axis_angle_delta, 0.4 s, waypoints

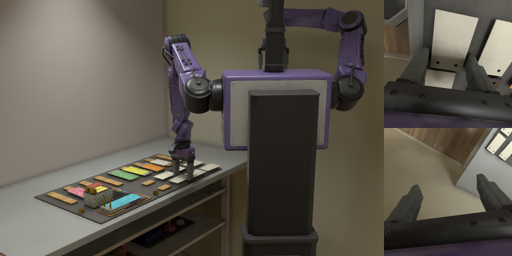R 484 -76 461, 0 0 -100, 0 100 0, 94. L 383 307 28, 0 0 -100, 63 77 0, 64. Base. Camera -1448 280 678, 97 -1 -24, -1 -100 -1

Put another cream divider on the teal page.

right position: 0.0 0.0 0.0
left position: 0.0 0.0 -0.1; gripper: 4.8
base: 0.0 0.0 0.0
